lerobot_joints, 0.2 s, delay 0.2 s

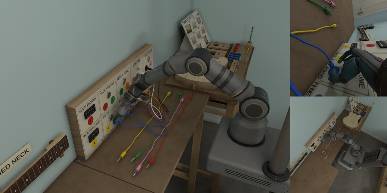R joints -6 51 -11 78 -107 -49 28, 627 97 55, 51 2 -86, -4 100 0, 15, tips 18 18 92, 15 55 92, 6 37 54. Torso joints 588. Base. Camera 75 902 797, 38 -76 -53, -90 -43 -2
{"j1.pos": -6.2, "j2.pos": 50.9, "j3.pos": -11.3, "j4.pos": 78.1, "j5.pos": -107.4, "j6.pos": -49.1, "j7.pos": 28.3, "grip.pos": 19, "thumb_x.pos": 17.6, "thumb_y.pos": 18.2, "thumb_z.pos": 91.6, "index_x.pos": 15.1, "index_y.pos": 54.8, "index_z.pos": 92.0, "middle_x.pos": 5.7, "middle_y.pos": 37.0, "middle_z.pos": 54.2, "t1.pos": 587.5, "forward.pos": 0.0, "left.pos": 0.0, "turn_left.pos": 0.0}

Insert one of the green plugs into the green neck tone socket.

{"j1.pos": -6.5, "j2.pos": 44.4, "j3.pos": -11.1, "j4.pos": 86.2, "j5.pos": -104.0, "j6.pos": -47.7, "j7.pos": 33.3, "grip.pos": 30, "thumb_x.pos": 14.1, "thumb_y.pos": 13.6, "thumb_z.pos": 90.5, "index_x.pos": 13.5, "index_y.pos": 64.4, "index_z.pos": 91.5, "middle_x.pos": 5.7, "middle_y.pos": 37.1, "middle_z.pos": 61.1, "t1.pos": 587.6, "forward.pos": 0.0, "left.pos": 0.0, "turn_left.pos": 0.0}
